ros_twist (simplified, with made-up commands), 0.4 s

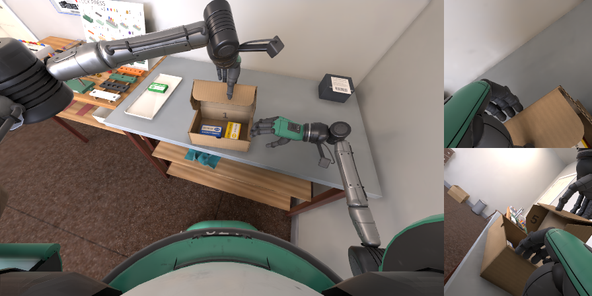R 432 -146 863, 22 54 -81, 20 79 58, 68, tips 15 6 124, 21 89 125, 4 90 125, -12 88 122, -28 90 109. L 534 -31 1005, 3 1 -100, -99 17 -2, 47, tips 15 -16 124, 21 -77 125, 4 -78 125, -12 -78 122, -28 -80 110. Base. Head 0 52. Camera 115 0 1307, 53 0 -84, 0 -100 0

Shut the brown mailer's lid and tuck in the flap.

right_twist: {linear: {x: 0.000, y: 0.000, z: 0.000}, angular: {x: 0.00, y: 0.00, z: 0.00}}
right_gripper: {position: 0.065}
right_thumb: {thumb_x: 0.000, thumb_y: 0.000, thumb_z: 0.000}
right_index: {index_x: 0.000, index_y: -0.003, index_z: 0.000}
right_middle: {middle_x: -0.002, middle_y: -0.006, middle_z: 0.001}
right_ring: {ring_x: 0.000, ring_y: 0.000, ring_z: 0.000}
right_little: {little_x: 0.000, little_y: 0.000, little_z: 0.000}
left_twist: {linear: {x: -0.058, y: 0.010, z: -0.068}, angular: {x: 0.00, y: -0.02, z: 0.00}}
left_gripper: {position: 0.047}
left_thumb: {thumb_x: 0.000, thumb_y: 0.000, thumb_z: 0.000}
left_index: {index_x: 0.000, index_y: 0.000, index_z: 0.000}
left_middle: {middle_x: 0.000, middle_y: 0.000, middle_z: 0.000}
left_ring: {ring_x: 0.000, ring_y: 0.000, ring_z: 0.000}
left_little: {little_x: 0.000, little_y: 0.000, little_z: 0.000}
cmd_vel: {linear: {x: 0.000, y: 0.000}, angular: {z: 0.000}}
head: {pan: 0.00, tilt: 0.00}
